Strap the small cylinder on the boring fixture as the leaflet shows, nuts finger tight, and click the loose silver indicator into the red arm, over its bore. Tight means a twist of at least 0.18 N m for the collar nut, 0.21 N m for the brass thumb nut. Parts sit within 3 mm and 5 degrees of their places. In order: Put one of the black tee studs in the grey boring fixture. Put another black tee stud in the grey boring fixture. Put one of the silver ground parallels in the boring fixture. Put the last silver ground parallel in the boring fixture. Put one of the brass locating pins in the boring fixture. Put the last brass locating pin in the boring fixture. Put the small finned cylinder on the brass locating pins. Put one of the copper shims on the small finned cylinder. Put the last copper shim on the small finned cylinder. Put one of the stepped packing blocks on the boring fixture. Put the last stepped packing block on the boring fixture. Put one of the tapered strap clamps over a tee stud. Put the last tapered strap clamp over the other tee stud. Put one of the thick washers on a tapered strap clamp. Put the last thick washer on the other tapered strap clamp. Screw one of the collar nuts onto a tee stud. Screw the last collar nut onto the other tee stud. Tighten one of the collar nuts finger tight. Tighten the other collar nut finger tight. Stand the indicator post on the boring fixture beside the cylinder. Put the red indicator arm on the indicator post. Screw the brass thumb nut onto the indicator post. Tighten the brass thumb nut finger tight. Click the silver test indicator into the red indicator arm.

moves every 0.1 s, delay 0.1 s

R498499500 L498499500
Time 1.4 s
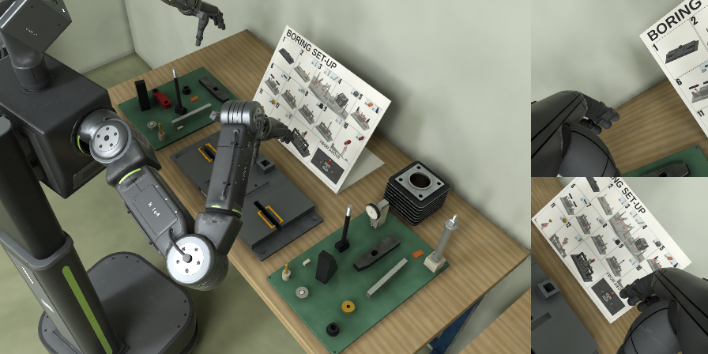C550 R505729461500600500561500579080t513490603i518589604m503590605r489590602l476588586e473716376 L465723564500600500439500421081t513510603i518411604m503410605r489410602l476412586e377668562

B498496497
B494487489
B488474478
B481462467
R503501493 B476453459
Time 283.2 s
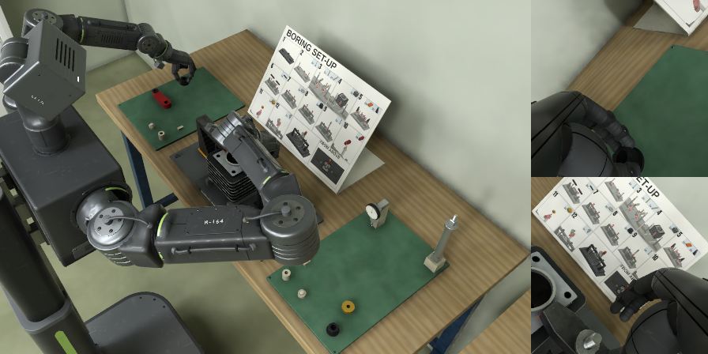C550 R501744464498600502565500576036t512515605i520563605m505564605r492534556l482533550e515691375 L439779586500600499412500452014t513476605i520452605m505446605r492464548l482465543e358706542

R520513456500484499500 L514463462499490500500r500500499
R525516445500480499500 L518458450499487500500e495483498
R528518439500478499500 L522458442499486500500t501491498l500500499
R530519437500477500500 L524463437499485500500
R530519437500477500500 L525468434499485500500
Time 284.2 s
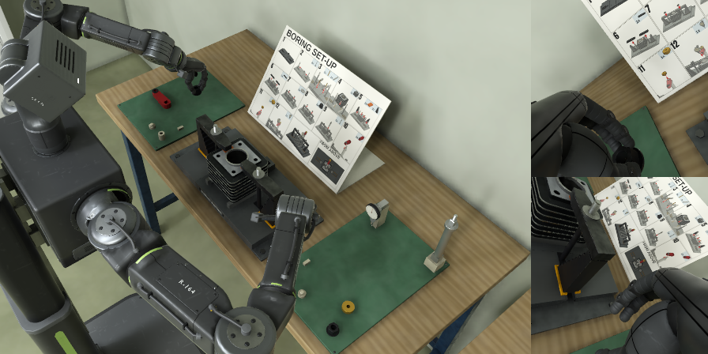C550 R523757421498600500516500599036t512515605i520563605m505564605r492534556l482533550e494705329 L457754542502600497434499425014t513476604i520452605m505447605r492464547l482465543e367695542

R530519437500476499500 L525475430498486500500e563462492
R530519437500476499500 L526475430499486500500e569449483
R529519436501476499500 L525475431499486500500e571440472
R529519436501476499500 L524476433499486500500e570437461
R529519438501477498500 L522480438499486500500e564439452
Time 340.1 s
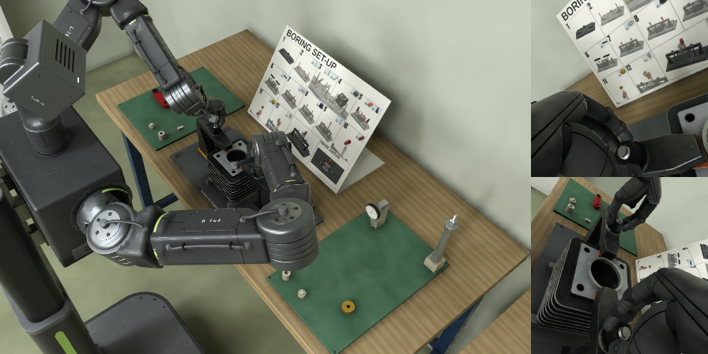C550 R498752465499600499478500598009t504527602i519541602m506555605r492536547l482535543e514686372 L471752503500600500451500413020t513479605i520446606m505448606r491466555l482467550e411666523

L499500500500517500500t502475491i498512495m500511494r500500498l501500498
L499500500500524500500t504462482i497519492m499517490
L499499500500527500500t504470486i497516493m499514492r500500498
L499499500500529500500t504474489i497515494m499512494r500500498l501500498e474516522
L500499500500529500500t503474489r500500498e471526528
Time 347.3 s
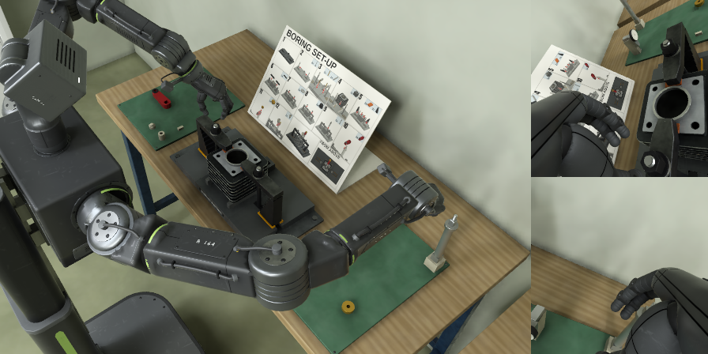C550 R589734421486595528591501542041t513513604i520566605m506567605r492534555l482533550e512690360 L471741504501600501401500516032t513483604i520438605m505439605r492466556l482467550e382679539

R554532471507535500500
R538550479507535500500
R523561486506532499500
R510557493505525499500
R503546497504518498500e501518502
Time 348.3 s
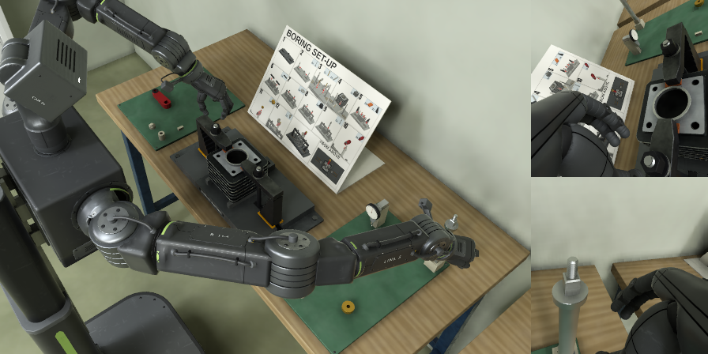C550 R608758412505591542599501487041t513513604i520566605m506567605r492534555l482533550e515701367 L471741504500600501401500516032t513483604i520438605m505439605r492466556l482467550e382679539

R498499500
R498500500 L498500501t500503500i500497500m500497500
R499504503 L494502507499498500500t500505500i500495500m500495500
R499510506 L489505515498495500500i500496500
R499518511500499499500 L479511528496491500500e473512505
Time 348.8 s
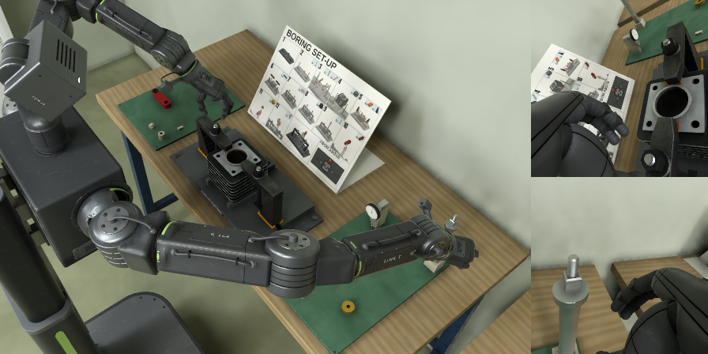C550 R609760412505591542599501487041t513513604i520566605m506567605r492534555l482533550e515702368 L470741505500600500401500515040t513486604i520435605m505434605r492466556l482467550e380680539

R499523515 L471516541494486501500
R499522517 L463520551492483500500e450531506
R500518518 L459522556491481500500e443537504
R500512518 L457523559491481500500e443538500
R500508518t500503500i500497500m500497500 L456524559491481500500e446534495
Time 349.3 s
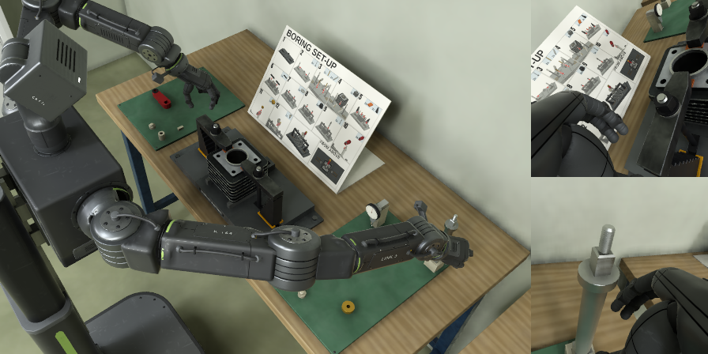C550 R609767419505591542599500488041t513513604i520566605m506567605r492534555l482533550e516708375 L458749523502600490400501494041t513488604i520434605m505434605r492466556l482467550e361690541

R500505515t500505500i500495500m500495500 L456524559491480499500e450532491
R500504512 L457524559491480499500
R500502508t500504500i500495500m500495500 L456524559492480498500
Rt500503500i500496500m500495500 L456524559492480498500
Rt500503500i500496500m500495500 L456524559492480497500
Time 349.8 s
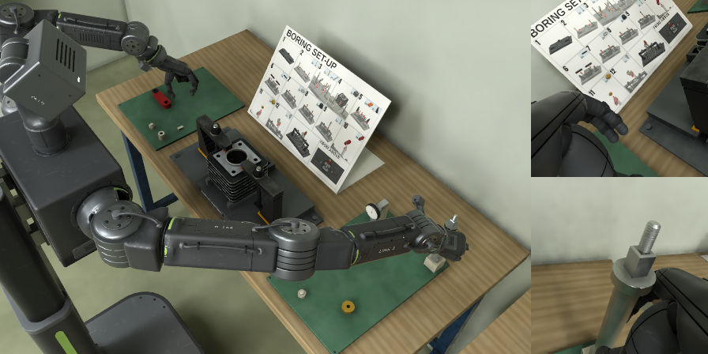C550 R610769423505591542599500487028t513518604i520559605m506559605r492534555l482533550e516710380 L440759548509597478406501466041t513488604i520434605m505434605r492466556l482467550e343702536

Rt500503500i500496500m500495500 L456524559492480497500
Rt500503500i500496500m500495500 L456524559492480497500
Rt500503500i500496500m500495500 L457524558493480496500
Rt500504500i500496500m500495500 L461526553494482496500
Ri500496500m500495500 L466528545495485496500
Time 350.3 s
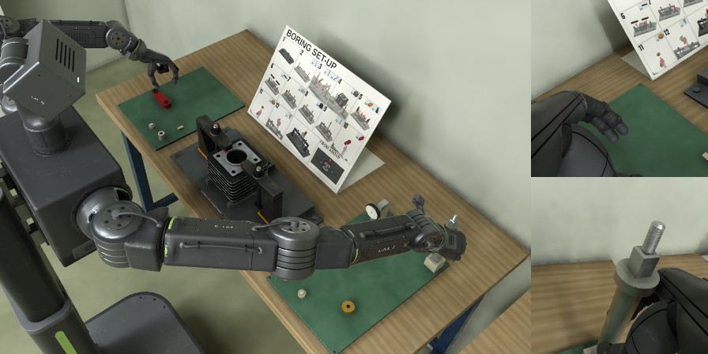C550 R610769423505591542599500487017t513523604i520553605m506553605r492534555l482533550e516710380 L424769570520594471418500443041t513488604i520434605m505434605r492466556l482467550e335706532

Rt500504500i500495500m499500500 L476528531497489498500
Rt500499500i500495500m500501500 L486526518
Rt500504499i499498499m500497499 L493518507
Rt501512497i498495498m500492498r500500498l500500498 L497510502
Ri499497498m500493498l501500498
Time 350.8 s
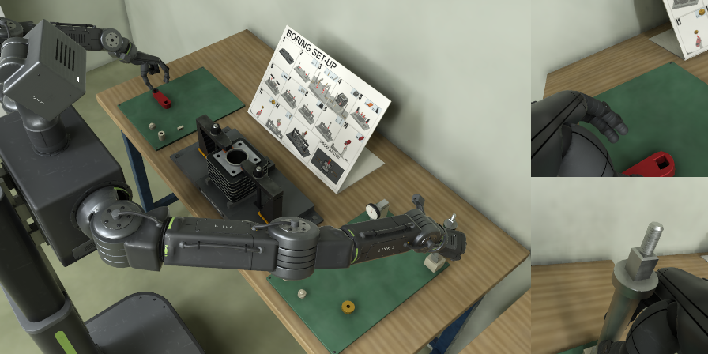C550 R610769424505591542599500487015t513524604i520551605m505551605r492534555l482533550e516710380 L419776576523593471422500437041t513488604i520434605m505434605r492466556l482467550e336707533

Rt501513496i499495498m499493497r500500497
Rt501513496i499494498l501500498
R498498499r500500498
R498494499r500500498l500500498
R498488499r500500498l500500498
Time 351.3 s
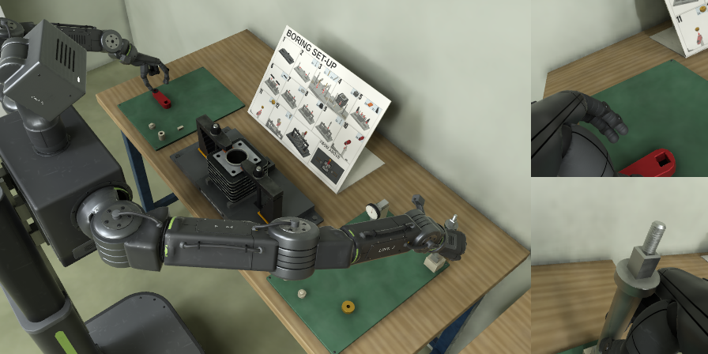C550 R610769423505591542599500487013t513525604i520551605m504551605r492534551l483533547e516710380 L419777576523593471422500437041t513488604i520434605m505434605r492466556l482467550e336707533

R498477499
R498468499t502515495i499493497m500492496r500500498l500500498
R498467499t502517494i499492497m500491496r500500498l500501498
R498470499t503519493i498491496m500490495
R498480499i498491497r500501499
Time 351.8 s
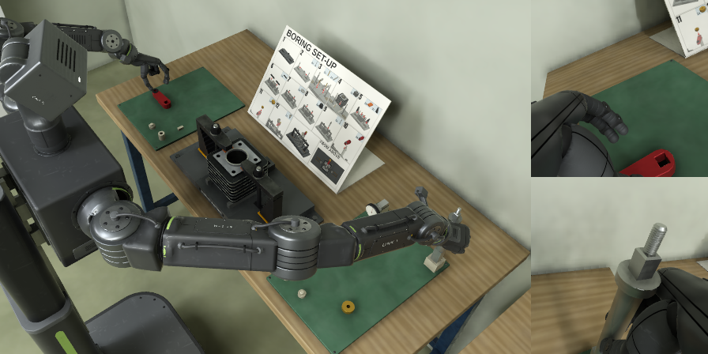C550 R610760423505591542599500487013t512525604i520551605m504551605r492534549l482534544e516704377 L419777576523593471422500437041t513488604i520434605m505434605r492466556l482467550e336707533

Rl500501499
Rt502518494r499501499
hold
hold
hold
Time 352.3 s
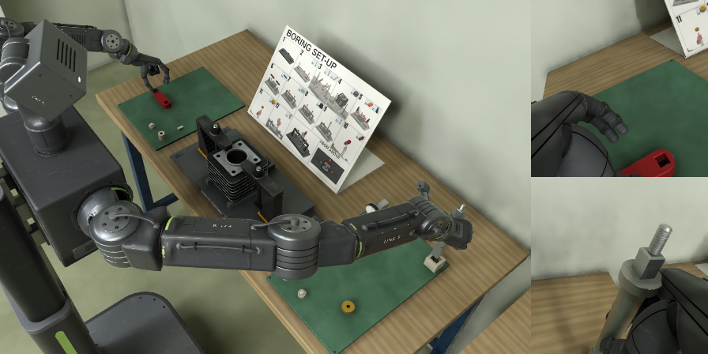C550 R610758423505591542599500487013t513526604i520551605m504551605r491535548l482535543e516703377 L419777576523593471422500437041t513488604i520434605m505434605r492466556l482467550e336707533

Rr500501499l500501500
R497497499 L499499499
hold
L500499498
hold
L499499499
hold
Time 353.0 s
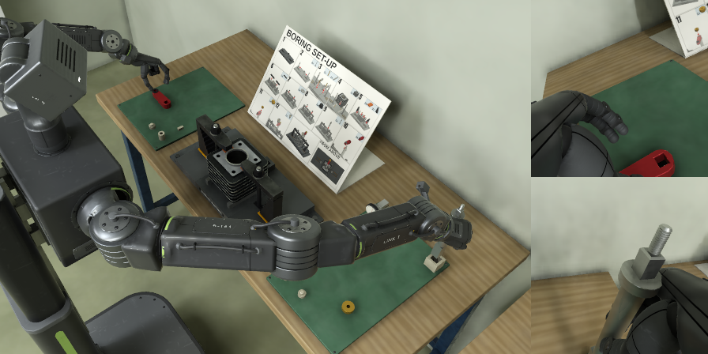C550 R609758423505591542599500487013t513526604i520551605m504551605r491536547l482535543e516703376 L420777576523593471422500437041t513488604i520434605m505434605r492466556l482467550e336707533

hold
R494490502500497500500
R489482507500494501500
R481470513500489501500
R473462520500484502500e497478487
R466458525500481503500
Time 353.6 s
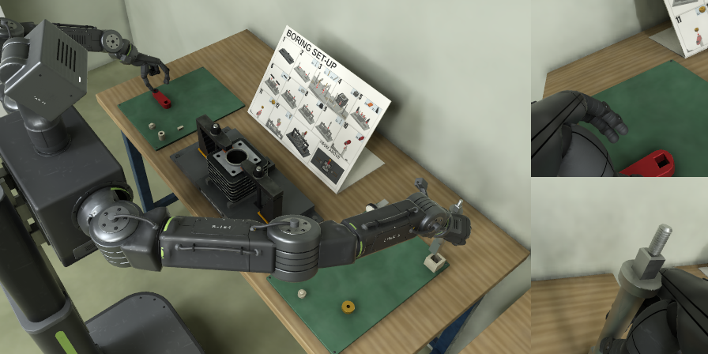C550 R606753426502591542600501494013t513526604i520551605m504551605r491536547l482535543e516699373 L420777576523593471422500437041t513488604i520434605m505434605r492466556l482467550e336707533

R461459529500478503500
R457465532500477504500
R454471535500477504500
R451479537500477504500
R450486539499478503500e499493500
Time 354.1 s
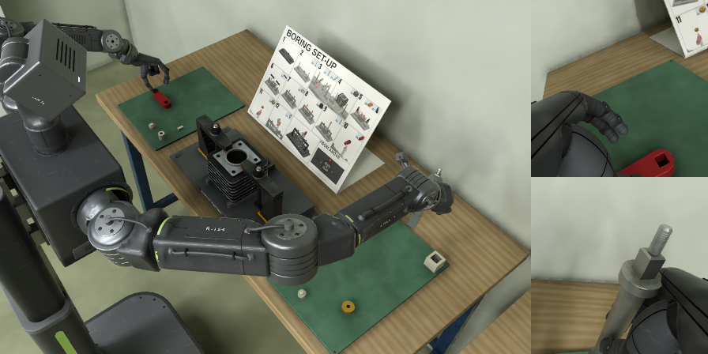C550 R591740437487591540597505522013t513526604i520551605m504551605r491536547l482535543e514693368 L419777576523593471422500437041t513488604i520434605m505434605r492466556l482467550e336707533

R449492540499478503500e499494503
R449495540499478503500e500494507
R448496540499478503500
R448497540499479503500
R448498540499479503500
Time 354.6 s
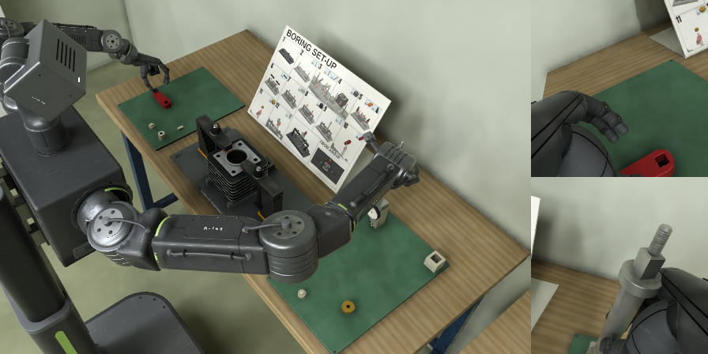C550 R572738452473591533587508548013t513526604i520551605m504551605r491536547l482535543e514691370 L419777576523593471422500437041t513488604i520434605m505434605r492466556l482467550e336707533

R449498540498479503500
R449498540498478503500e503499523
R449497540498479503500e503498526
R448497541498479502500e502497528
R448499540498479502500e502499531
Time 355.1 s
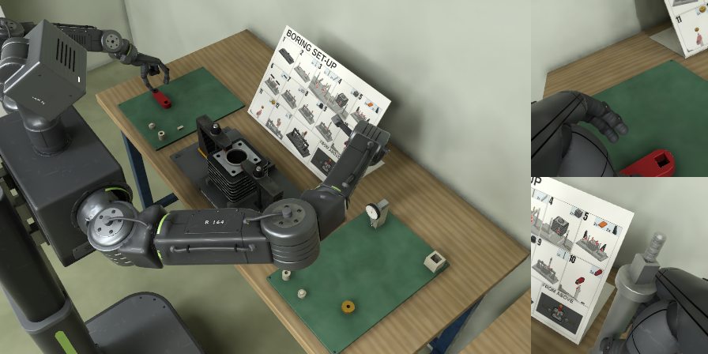C550 R552738467463590521570513570016t511524604i520556606m504549604r491536547l482535543e515690377 L419777576523593471422500437041t513488604i520434605m505434605r492466556l482467550e336707533

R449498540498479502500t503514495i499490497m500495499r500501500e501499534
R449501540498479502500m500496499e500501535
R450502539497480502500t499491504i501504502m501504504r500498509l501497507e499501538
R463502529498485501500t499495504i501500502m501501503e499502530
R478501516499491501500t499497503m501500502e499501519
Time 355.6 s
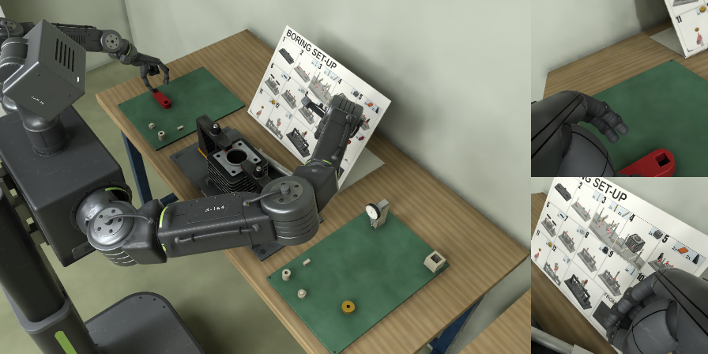C550 R533738483457590507548517586000t513535602i519546604m505544604r492534551l482533546e515690390 L419777576523593471422500437041t513488604i520434605m505434605r492466556l482467550e336707533

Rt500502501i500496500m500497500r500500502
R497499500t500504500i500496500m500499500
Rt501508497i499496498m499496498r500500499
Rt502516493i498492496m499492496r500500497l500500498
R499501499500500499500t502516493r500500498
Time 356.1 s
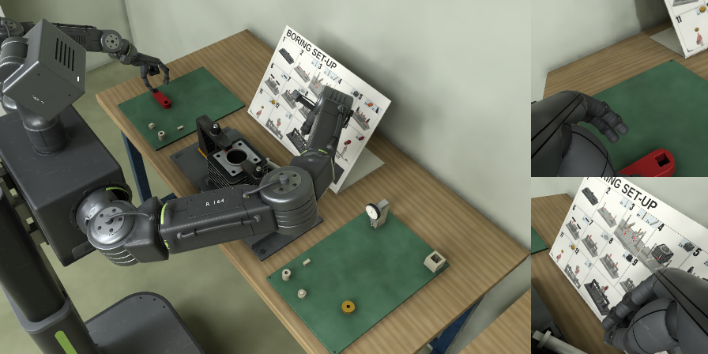C550 R529738486456590504544517588000t513536604i520542605m505543605r492534555l482532550e515690392 L419777576523593471422500437041t513488604i520434605m505434605r492466556l482467550e336707533

R496507500500499496500t501504498i500501500m500501499r500500499l500500499
R491516502500497492500t500488501i501513501m501514501r500500501l500500501
R484530504499495485500t500479501i501517501m501521501r500500502
R477544507499494478500t500479501i500517500
R472554510499493473500l500500501e496491517
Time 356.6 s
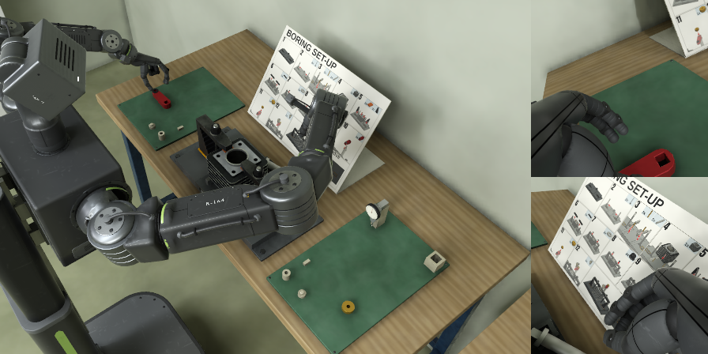C550 R526744487465594502542514589018t513525604i521555605m505556605r492534555l482532549e515690393 L419777576523593471422500437041t513488604i520434605m505434605r492466556l482467550e336707533

R470557510499493472500e495493523
R472555508500493476500e497504524
R478550506500494481500e499515520
R486541503501496488500e500518516
R492530501e501518509
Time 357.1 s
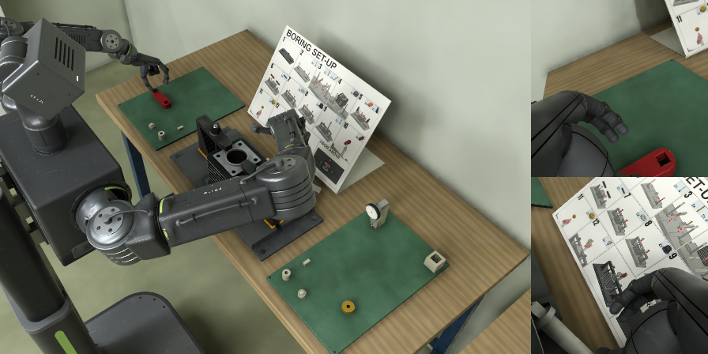C550 R518765490496600499537502593034t513516604i520562605m506563605r492534555l482532550e514691400 L419777576523593471422500437041t513488604i520434605m505434605r492466556l482467550e336707533

R497518499e500510506
Re500506504
hold
hold
hold
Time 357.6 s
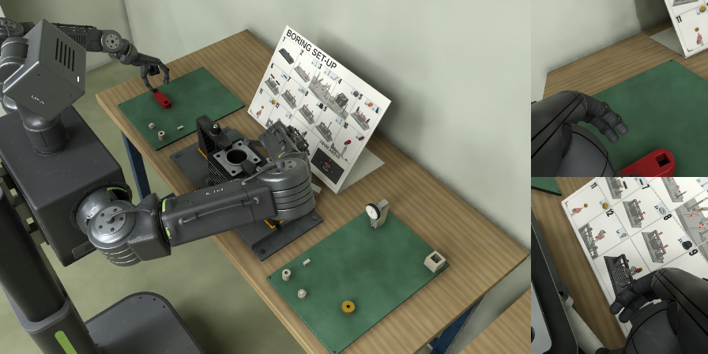C550 R517771491500600500536500593034t513515604i520562605m506563605r492534555l482532550e514693401 L419777576523593471422500437041t513488604i520434605m505434605r492466556l482467550e336707533

hold
hold
R501499498
hold
R502500498
R501500498
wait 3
R498507499
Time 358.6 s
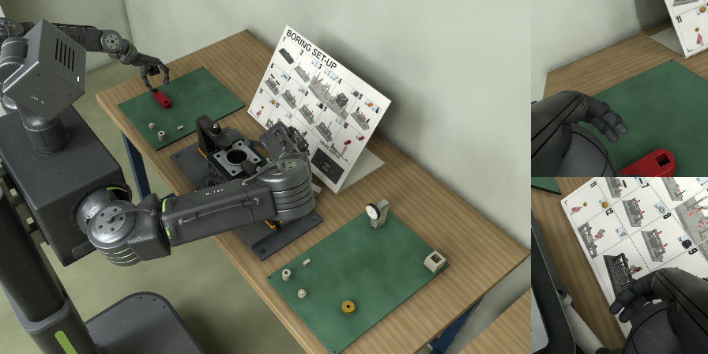C550 R517771491500600500536500593034t513515604i520562605m506563605r492534555l482532550e514694401 L419777576523593471422500437041t513488604i520434605m505434605r492466556l482467550e336707533

R498515499500500499500
R497523499
R497528499t500502500i500498500m500497500
R497527499t500505500i500496500m500495500
R498524499i500496500m500495500
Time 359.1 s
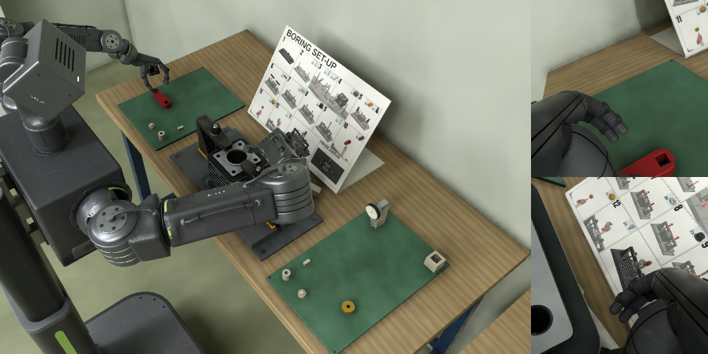C550 R516779491500600500536500593031t513517604i520561605m506560605r492534555l482532550e514699403 L419777576523593471422500437041t513488604i520434605m505434605r492466556l482467550e336707533

R499516499i500496500m500495500
Rt500503500i500496500m500495500
Ri500496500m500495500
Rt500503500i500496500m500495500
Rt500503500i500496500m500500499
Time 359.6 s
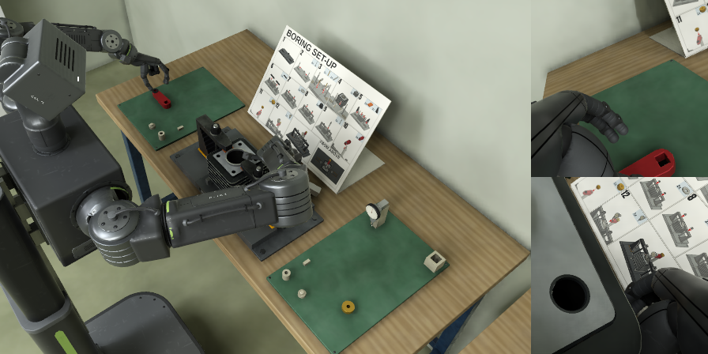C550 R516784491501600500536500593018t513523604i520554605m506554606r492534555l482532550e514702403 L419777576523593471422500437041t513488604i520434605m505434605r492466556l482467550e336707533

Rt499503500i500496500m500500499
Rt499503500i500495500
Rt500503500i499500500
Rt500499500i499499500
Rt501508498i499495498m499495498r500500499l501501499
Rt502516495i499489497m499491497r500500497l501500498
R500499498500500501500t502522491i498487495m499489495
R501496497501500504500t502521492l500500498
R504491496503500507500t502521492i498488496m500489496r500500498l501500498
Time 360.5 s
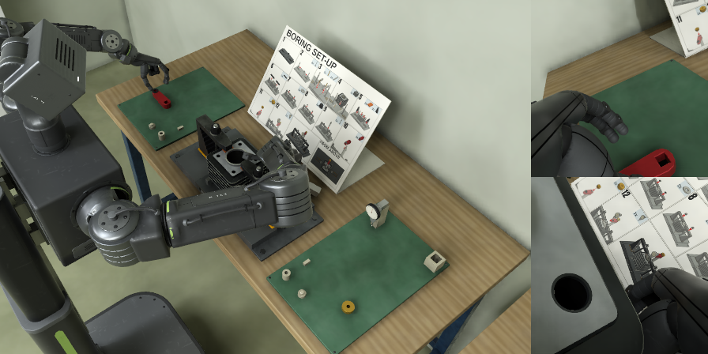C550 R516784491500600500536500593013t513527604i520551605m505553605r492534553l482533548e514702403 L419777576523593471422500437041t513488604i520434605m505434605r492466556l482467550e336707533

R508485495505500513500i498488496r500500498
R511481495507501517500r500500498l501500498e504500481
R513479496509504519500r500500498l500500498e504505481
R516477498510507519500e504511479
R517479499510511518500r500500498l500500498e504511483
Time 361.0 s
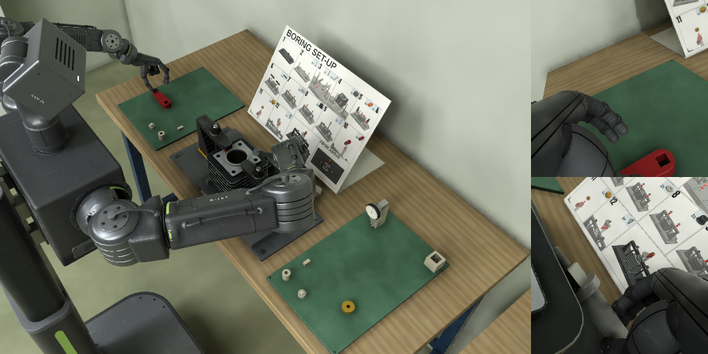C550 R519779490482598507538501592013t512526604i520550605m506553605r492533550l483533545e515702397 L419777576523593471422500437041t513488604i520434605m505434605r492466556l482467550e336706533

R518480500510513517500e503511487
R517483500510515517500
R517484500510516516500
R517484499510516515500t503522491r500501499l500501500
R517485496511516515500
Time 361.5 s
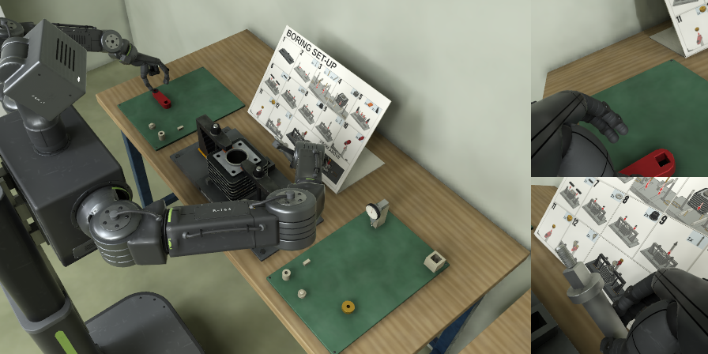C550 R525772491463590524554500584013t512526604i520550605m506553605r492533549l482533544e516706391 L419777576523593471422500437041t513488604i520434605m505434605r492466556l482467550e336707533

R518486494512516514500
R517486493512517514500
R517487492512517513500
R516487491513517512500
R514488489514516512500i499490496m498488494r499501499l500501499
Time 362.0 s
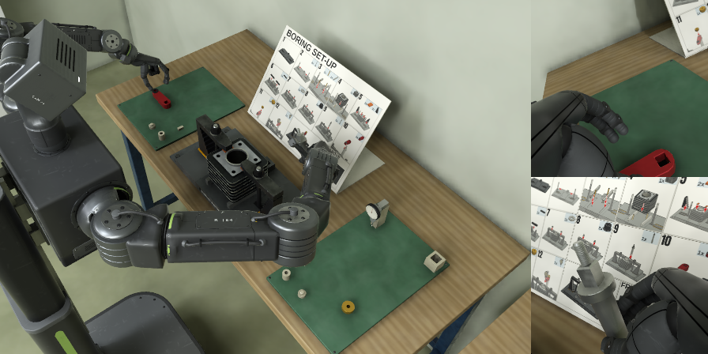C550 R532767490454576546571500570007t512530603i519547604m506552605r492534548l482534544e516709384 L419777576523593471422500437041t513488604i520434605m505434605r492466556l482467550e336707533

R514490486514516511500t502512495i499494497m499493497
R513492486515516511500i499493498
R512492487515516510500r500501499l500501500
R509493490511512507500t502510496i498492497m500496499
R504496494t502511495i498491496m500495498r500501500
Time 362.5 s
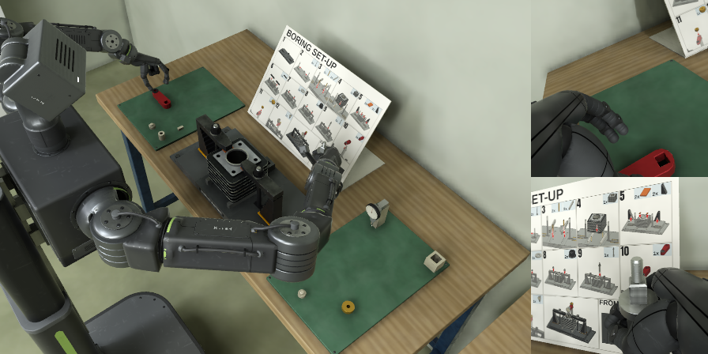C550 R538763487457559568584500554000t513539600i519544604m505544602r491535547l482535543e516707378 L419777576523593471422500437041t513488604i520434605m505434605r492466556l482467550e336707533

Rt501507497i499493497m500497499
Rt501502500i500495499m500499500
Rt500500501i500497499m500501501
Ri499496499
R498499499499499499500i499497499
R495500500496497497500t500495501i500504500m500505501r500500501l500500501
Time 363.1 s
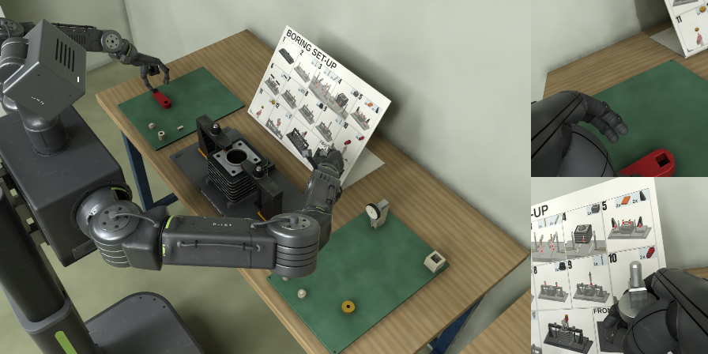C550 R538762486458556572586500550000t513537602i520544605m505545603r491536547l482535543e516705379 L419777576523593471422500437041t513488604i520434605m505434605r492466556l482467550e336707533

R491501502492493495500t500485502i502513501m500513502r500498505l501498504
R487503503488490492500t500479503i501515501m500517502r500497506
R485504504485487490500t500483502i500515501m500513501r500498506l501498505
R483504504483486488500i499509500r500500504
R482504505483485486500l500500503
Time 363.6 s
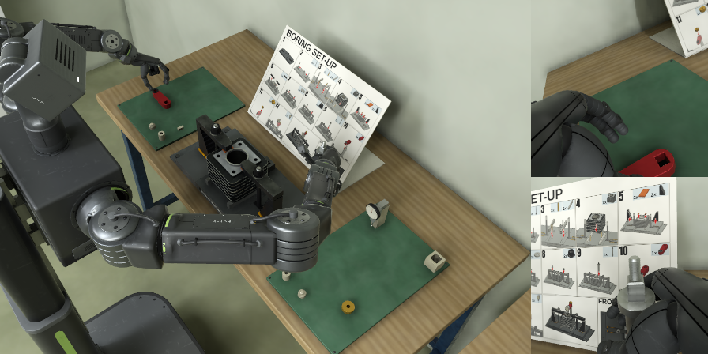C550 R535763487456568559581500559030t513518605i520560606m505561605r492533554l482533548e517702382 L419777576523593471422500437041t513488604i520434605m505434605r492466556l482467550e336707533

R481504505483485485500
R481504505483485484500r500500501l500500501e499488521
R481505505484485484500e498488521
R481505504484485484500e498493517
R481505504486485483500e498494519
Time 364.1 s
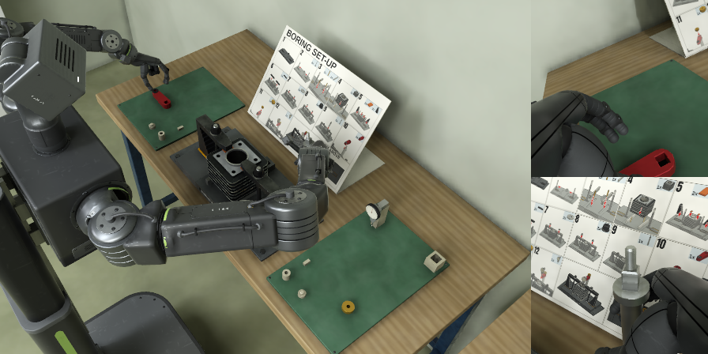C550 R528766488463586534567500574034t513516605i520563605m505563605r492534556l482533550e516697390 L419777576523593471422500437041t513488604i520434605m505434605r492466556l482467550e336707533

R481505504486485483500e497493519
R481505505487485482500
R480506505488485481500
R480506504489485481500e497498519
R480506503490485481500e497500518
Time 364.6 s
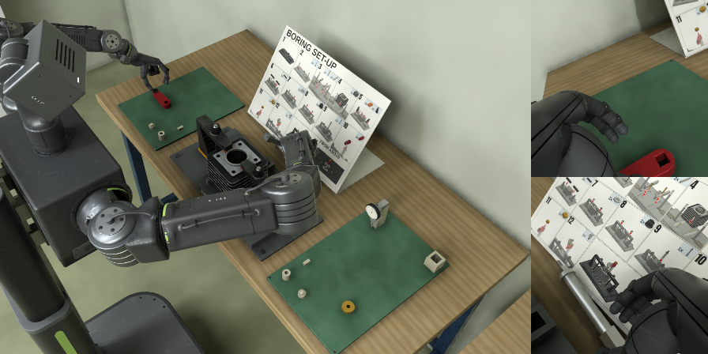C550 R521769490480597512551500586034t513516605i520563605m505563605r492534556l482533550e515694397 L419777576523593471422500437041t513488604i520434605m505434605r492466556l482467550e336707533

R482506503491486483500e497500516
R486504502493489486500e497499514
R490502501496493491500
R495501500
hold
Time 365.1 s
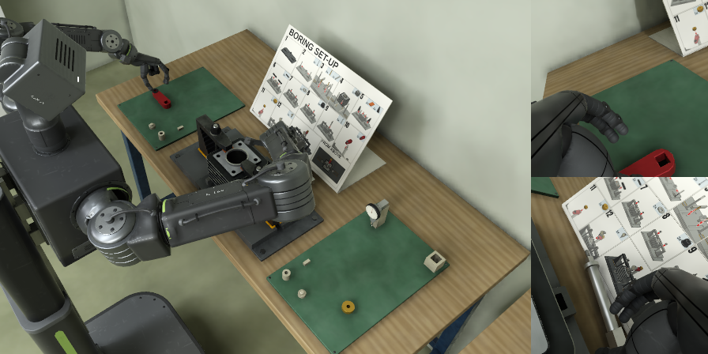C550 R516771491499600500537500593034t513516605i520563605m505563605r492534556l482533550e514694401 L419777576523593471422500437041t513488604i520434605m505434605r492466556l482467550e336707533

hold
hold
R501502503500504498500t500503500i500497500m500497500
R503504508499509496500t500508499m500497499r500500499
R505506512499513494500t500503500i500498500m500498500r500500499
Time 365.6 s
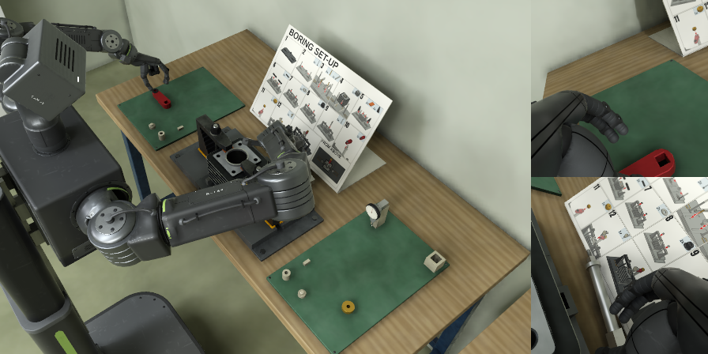C550 R516772492501600500539500592030t513518605i520561605m505561605r492534556l482533550e514694403 L419777576523593471422500437041t513488604i520434605m505434605r492466556l482467550e336707533

R507508514499516494500t500506499i500497500m500497500
R507508514499517493500t500498500i500499500m500499500r500500501
R507508514499517493500r500500501
R507508514498517493500m500501500
R507508515498517493500
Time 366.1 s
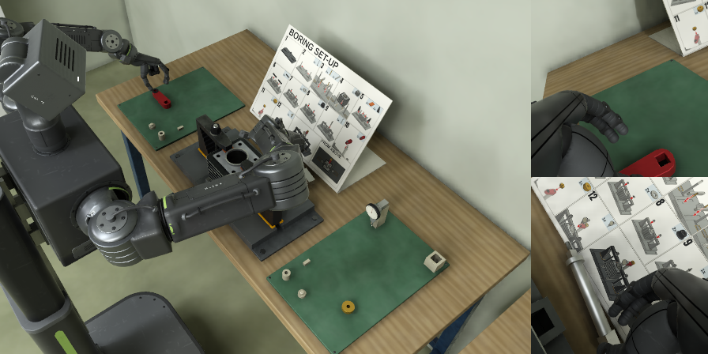C550 R519775497509600497558498582027t513519604i520559605m505559605r492534556l482533550e511698412 L419777576523593471422500437041t513488604i520434605m505434605r492466556l482467550e336707533

R506508515497517494500
R506508515497516494500
R506508515497516494500e485518530
R507508515497516494500e482519531
R507509515497517494500e480521532
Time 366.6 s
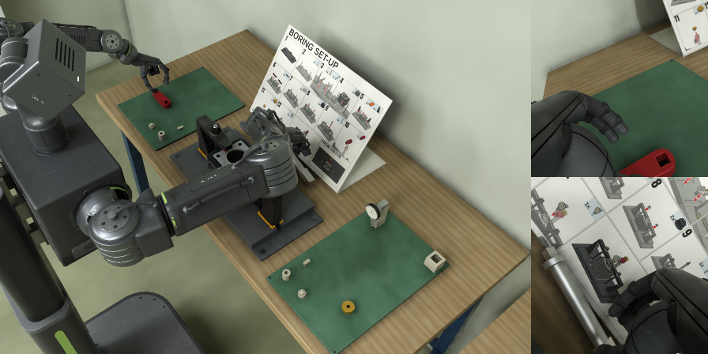C550 R522778504515598490574496567028t513519604i520559605m505560605r492534556l482533550e506703423 L419777576523593471422500437041t513488604i520434605m505434605r492466556l482467550e336707533

R507509515496517494500
R507508515496517494500
R506507513496515495500
R504505509497511496500
R502502504499506498500
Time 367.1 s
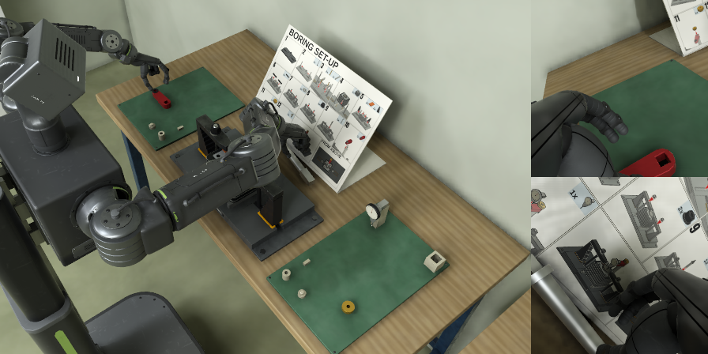C550 R525782509518596480587494549028t513519604i520559605m505560605r492534556l482533550e497710435 L419777576523593471422500437041t513488604i520434605m505434605r492466556l482467550e336707533

hold
hold
hold
hold
R499507499
R499515499
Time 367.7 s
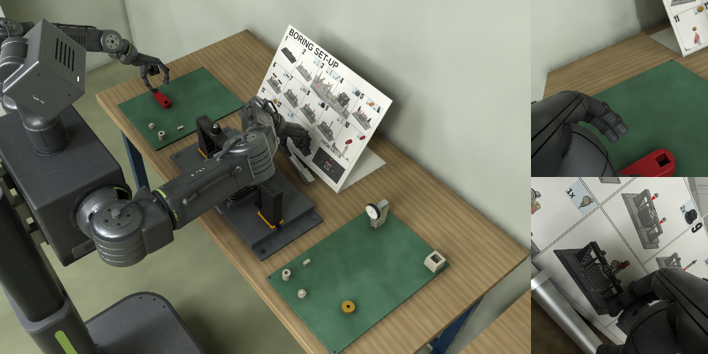C550 R525782510518596480587493548028t513519604i520559605m505560605r492534556l482533550e496711436 L419777576523593471422500437041t513488604i520434605m505434605r492466556l482467550e336707533

R499522499e494524502
R500524499e493527501
R500522499e493526501
R500518498e494521500
R499512498
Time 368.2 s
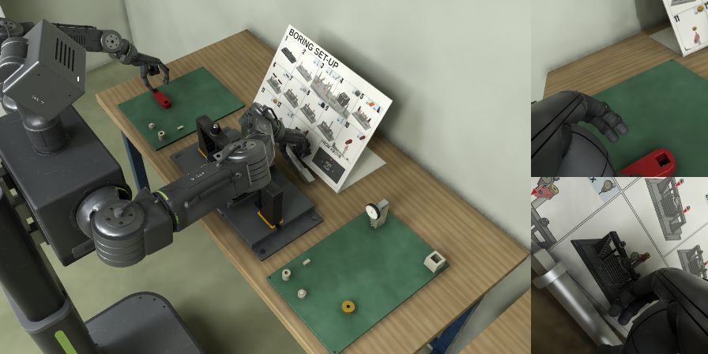C550 R525790510518596480587493548028t513519604i520559605m505560605r492534556l482533550e494719436 L419777576523593471422500437041t513488604i520434605m505434605r492466556l482467550e336707533

hold
hold
Rt500503500i500497500m500499501
Rt500505500i500495500m500496501
Ri500495500
